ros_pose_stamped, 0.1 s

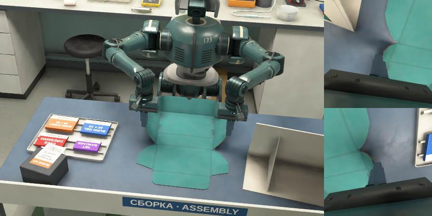R 578 -174 70, 0 0 -100, -3 -100 0, 0. L 586 161 70, 1 -1 -100, -3 -100 1, 0. Base. Camera 1802 -17 1013, -82 -6 -57, -10 99 3
right_pose: {position: {x: 0.5777, y: -0.1741, z: 0.0701}, orientation: {x: -1.000, y: 0.017, z: 0.001, w: 0.001}}
right_gripper: {position: 0.0000}
left_pose: {position: {x: 0.5855, y: 0.1611, z: 0.0697}, orientation: {x: 1.000, y: -0.015, z: 0.005, w: 0.004}}
left_gripper: {position: 0.0000}
base: {forward: 0.0000, left: 0.0000, turn_left: 0.000}

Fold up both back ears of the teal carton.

right_pose: {position: {x: 0.5771, y: -0.2039, z: 0.0446}, orientation: {x: -1.000, y: 0.015, z: 0.003, w: 0.006}}
right_gripper: {position: 0.0002}
left_pose: {position: {x: 0.5864, y: 0.1910, z: 0.0448}, orientation: {x: 1.000, y: -0.017, z: 0.003, w: 0.008}}
